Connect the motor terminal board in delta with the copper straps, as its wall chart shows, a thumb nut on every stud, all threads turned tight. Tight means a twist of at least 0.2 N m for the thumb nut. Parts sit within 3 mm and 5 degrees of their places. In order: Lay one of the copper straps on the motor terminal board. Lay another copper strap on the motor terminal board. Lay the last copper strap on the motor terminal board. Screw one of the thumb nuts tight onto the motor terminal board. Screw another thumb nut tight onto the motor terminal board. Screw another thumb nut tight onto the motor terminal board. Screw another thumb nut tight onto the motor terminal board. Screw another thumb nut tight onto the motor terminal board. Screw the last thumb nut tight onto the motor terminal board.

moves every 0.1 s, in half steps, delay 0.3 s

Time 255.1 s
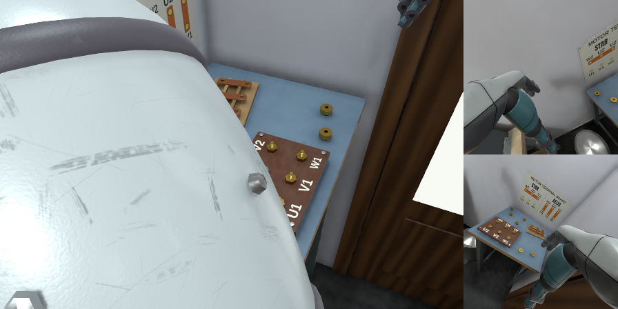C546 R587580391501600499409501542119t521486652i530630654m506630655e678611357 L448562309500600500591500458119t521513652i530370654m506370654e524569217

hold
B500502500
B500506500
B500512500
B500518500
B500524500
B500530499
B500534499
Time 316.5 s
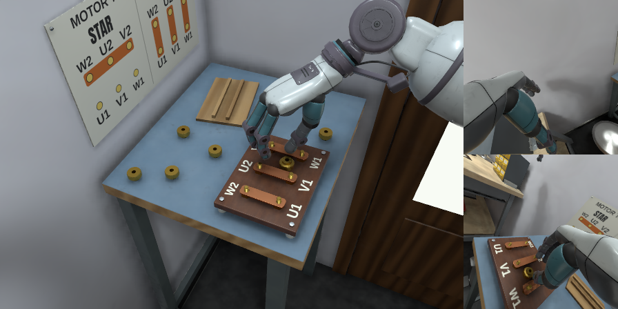C546 R520629376480598494405479475031t522532653i533583655m509583654e648601333 L429562269500600500591500457119t521513652i530370654m506370654e505569177

R528502468
R511500457
R486500458
R463502469e471510486
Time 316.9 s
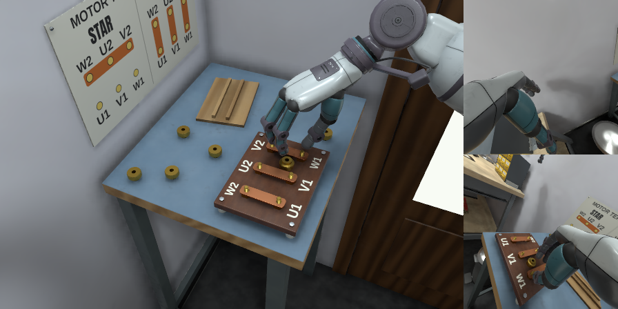C546 R528629374480598495405479475031t522532653i533583655m509583654e656602332 L429562269500600500590500457119t521513652i530370654m506370654e505569177

R450500492
R453502518
R472500537
R494500543
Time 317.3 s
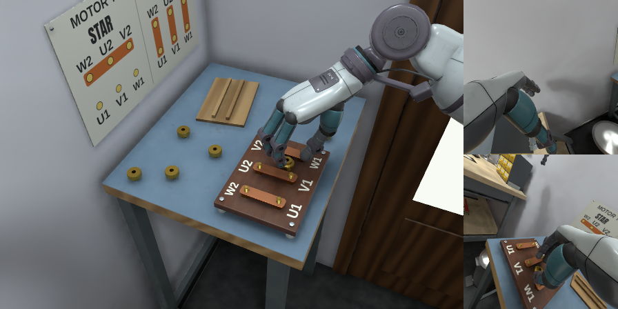C546 R522629368480598495406479475031t522532653i533583655m509583654e652604329 L429562269500600500591500458119t521513652i530370654m506370654e505569177

R520500536
R538500526
R545500507
R541500488
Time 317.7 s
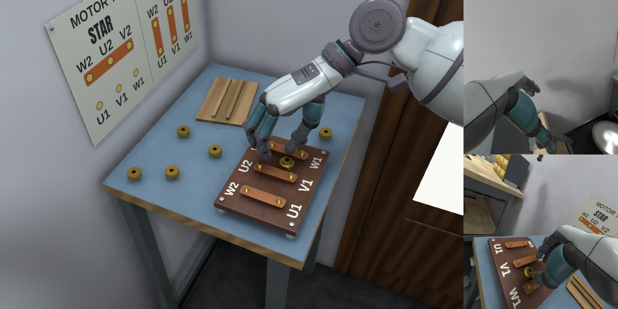C546 R520629376480598494405479475031t522532653i533583655m509583654e648601333 L429562269500600500591500457119t521513652i530370654m506370654e505569177

R528500468
R511500457
R488500456e497514479
R463502469
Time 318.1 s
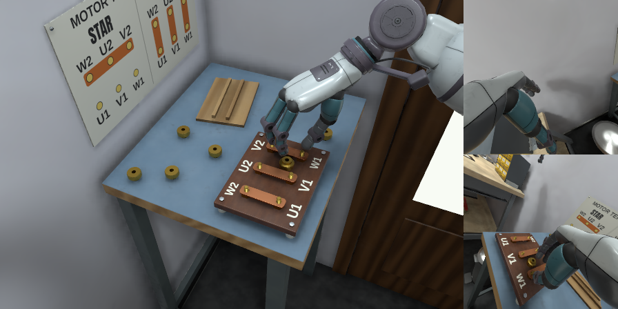C546 R528629374480598495406479475031t522532653i533583655m509583654e656602332 L429562269500600500590500457119t521513652i530370654m506370654e505569177

R450500492
R452500519
R472500537
R495500544
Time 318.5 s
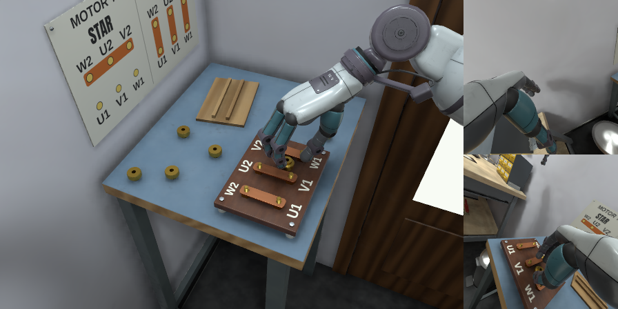C546 R522629368480598495406479475031t522532653i533583655m509583654e652604329 L429562269500600500591500458119t521513652i530370654m506370654e505569177

R520500536
R536498525
R545498507
R542500486
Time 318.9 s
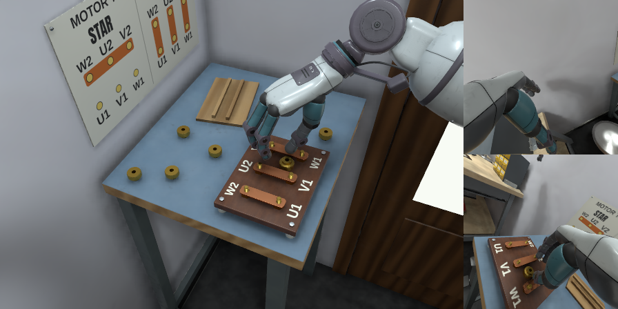C546 R520629376480598494405479475031t522532653i533583655m509583654e648601333 L429562269500600500591500457119t521513652i530370654m506370654e505569177

R529502469
R514500456e521516475
R490500453
R461502456
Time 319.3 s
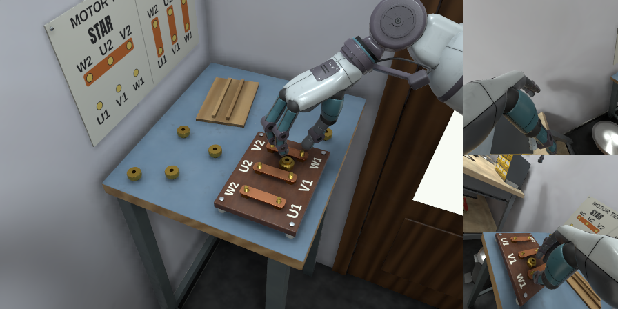C546 R528629374480598495406479475031t522532653i533583655m509583654e656602332 L429562269500600500590500457119t521513652i530370654m506370654e505569177

R444500483
R442498520
R462500549
R489500557
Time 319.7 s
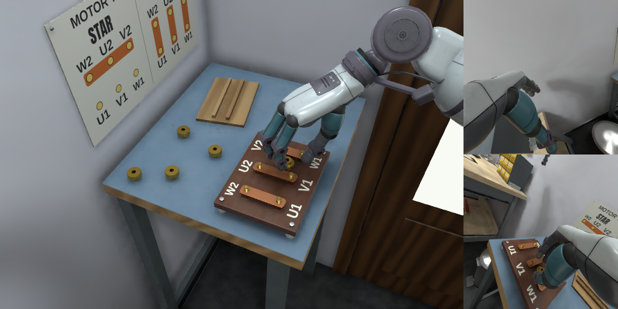C546 R522629366480598495406479475031t522532653i533583655m509583654e652604329 L429562269500600500591500458119t521513652i530370654m506370654e505569177

R522500547
R547498527
R554500504e546506491
R547500482
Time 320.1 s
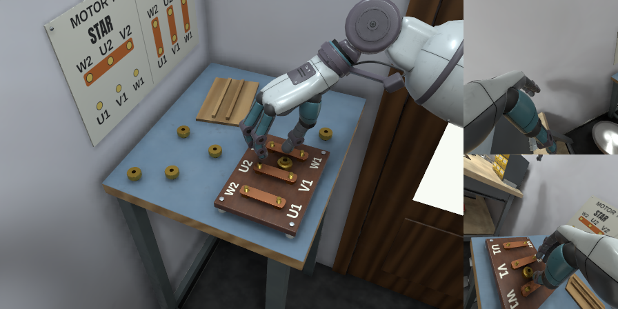C546 R518629376480598494405479475031t522532653i533583655m509583654e647601334 L429562269500600500591500457119t521513652i530370654m506370654e505569177

R530500476
hold
R502500497
hold
